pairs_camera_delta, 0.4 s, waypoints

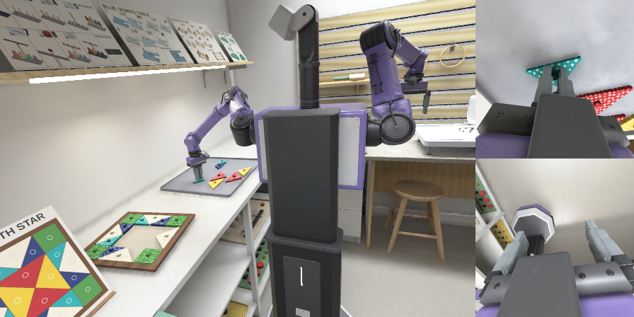R 730 -201 1113, 11 94 32, 91 3 -41, 94. L -215 101 1454, 11 94 32, 76 -28 59, 12. Base. Camera 564, -11 -94 -32

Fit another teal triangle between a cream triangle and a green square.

R: position x=+0 y=+0 z=+0 | L: position x=-6 y=-26 z=-20 rotation rx=-0.2 ry=-1.4 rz=-0.5 grip=-12 | base forward=+0 left=+0 turn_left=+0.0
